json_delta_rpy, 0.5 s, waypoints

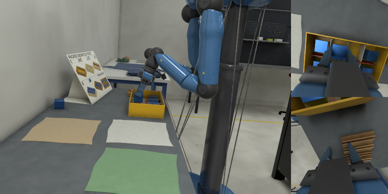R 307 -243 862, 0 0 -100, 100 1 0, 53. L 356 56 897, 34 0 -94, 1 -100 0, 48. Base. Camera 347 1302 1193, -2 -97 -25, -100 0 7

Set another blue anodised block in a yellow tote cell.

{"left": {"position": {"x": -0.2, "y": 0.2, "z": -12.6}, "grip": 0.40}, "base": {"forward": 0.2, "left": 0.1, "turn_left": 0.0}}
